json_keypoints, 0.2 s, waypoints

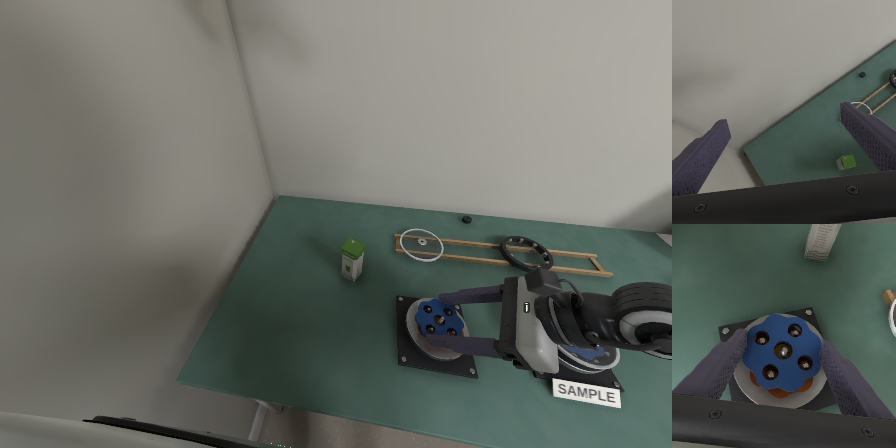R 368 -163 75, 24 58 -78, 92 -38 0, 85. L 587 183 602, 57 -31 -76, -48 -88 0, 128. Base. Camera 151 13 517, 71 11 -70, 16 -99 0
{"right": {"points": [338.6, -232.5, 168.2, 319.0, -143.2, 74.4, 416.1, -183.1, 74.8]}, "left": {"points": [517.8, 220.6, 693.0, 551.2, 118.2, 602.0, 621.9, 248.3, 602.1]}, "base": [0.0, 0.0, 0.000]}

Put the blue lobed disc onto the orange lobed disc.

{"right": {"points": [338.4, -231.4, 166.2, 323.7, -144.2, 72.4, 411.1, -180.2, 72.8]}, "left": {"points": [517.8, 220.8, 693.0, 551.2, 118.4, 602.0, 621.9, 248.4, 602.0]}, "base": [-0.1, 0.0, 0.000]}
